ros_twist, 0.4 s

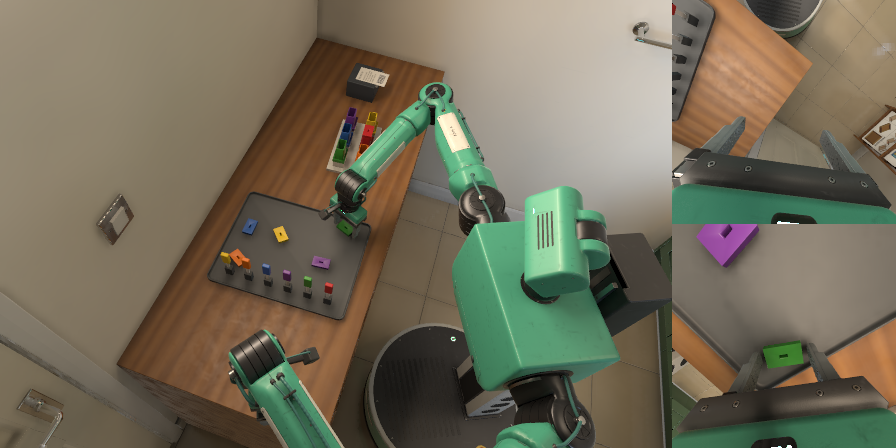R 373 -415 843, -1 1 -100, 66 -75 -1, 66. L 618 117 1092, 0 0 -100, 0 100 0, 110. Base. Camera 558 349 2052, -11 -54 -84, -99 11 6

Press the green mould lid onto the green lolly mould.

right_twist: {linear: {x: 0.001, y: 0.000, z: -0.011}, angular: {x: 0.00, y: 0.00, z: 0.00}}
right_gripper: {position: 0.066}
left_twist: {linear: {x: 0.000, y: 0.000, z: 0.000}, angular: {x: 0.00, y: 0.00, z: 0.00}}
left_gripper: {position: 0.110}
cmd_vel: {linear: {x: 0.000, y: 0.000}, angular: {z: 0.000}}
